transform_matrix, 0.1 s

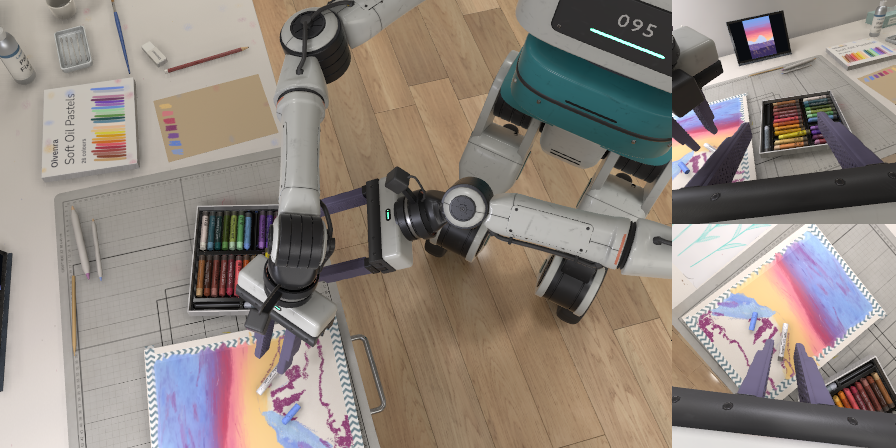R 677 -243 85, 32 -4 -95, -9 -100 1, 30. L 520 -284 129, 45 -75 -48, -86 -51 0, 95. Camera 872 -13 1048, -39 -24 -89, -50 87 -1
right matrix: 0.944 -0.094 0.316 0.677 -0.087 -0.996 -0.037 -0.243 0.318 0.008 -0.948 0.085; gripper: 0.030
left matrix: 0.243 -0.860 0.448 0.520 -0.418 -0.510 -0.752 -0.284 0.875 -0.004 -0.484 0.129; gripper: 0.095

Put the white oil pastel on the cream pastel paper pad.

right matrix: 0.945 -0.095 0.314 0.675 -0.088 -0.995 -0.037 -0.244 0.316 0.007 -0.949 0.106
left matrix: 0.243 -0.861 0.447 0.521 -0.418 -0.508 -0.753 -0.285 0.875 -0.004 -0.483 0.129
